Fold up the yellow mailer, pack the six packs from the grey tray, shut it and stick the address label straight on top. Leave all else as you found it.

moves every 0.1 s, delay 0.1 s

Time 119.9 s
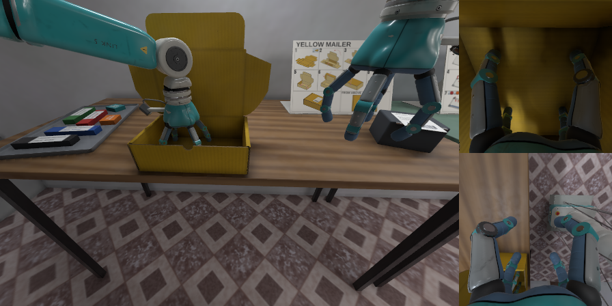C534 R552522311500600500428500431079t500454623i546500623m500546623r454500623e616450282 L469555346500600501432499574126t500572623i573500623m500426623r427500623e418481300 E502534

L468512513t500498501
L468512513500501500500m500507502
L474512510r504500501
L484512505
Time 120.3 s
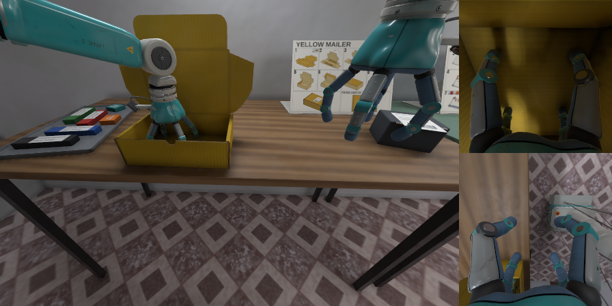C534 R552522311500600500428500431079t500454623i546500623m500546623r454500623e616450282 L459555352499600501433499575126t500572623i573500623m500427623r427500623e414481299 E502534

L492512501m500507503
L496512498t500497501r504500502
L498511497499499499500
Lm500508503
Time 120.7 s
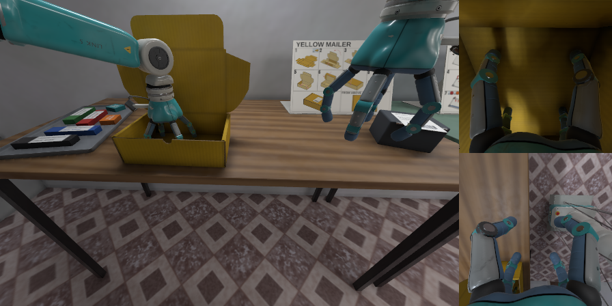C534 R552522311500600500428500431079t500454623i546500623m500546623r454500623e616450282 L458555352499600501433499575126t500572623i573500623m500427623r427500623e414481299 E502534

hold
Lt500496502
hold
L498500497t500490501i490500500m500511501r510500500
L498480498t500488500i488500500m500513500r512500500
L499459499i489500500m500511500r512500500
